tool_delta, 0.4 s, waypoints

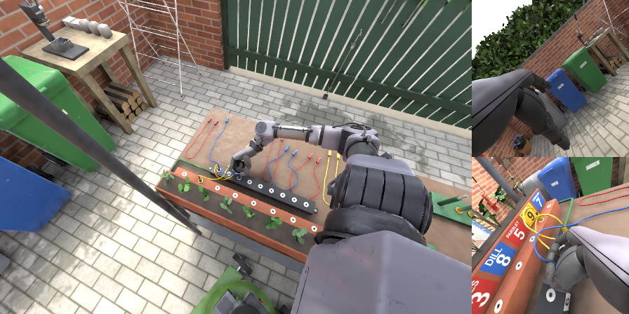R 14 726 319, -8 47 -88, -93 27 23, 0, tips 16 38 108, 21 53 110, 5 45 64, -12 42 56, -28 40 52. L -374 644 -237, -50 83 24, 66 54 -52, 96, tips 15 12 123, 26 -105 124, 5 -106 125, -16 -106 122, -40 -102 103. Base. Head -63 60. Camera 783, 0 87 50, 100 0 0

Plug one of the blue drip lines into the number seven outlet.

R496500503500500500500t501510496i499491495m500500500r500501499l500500499 L500500500 E500500
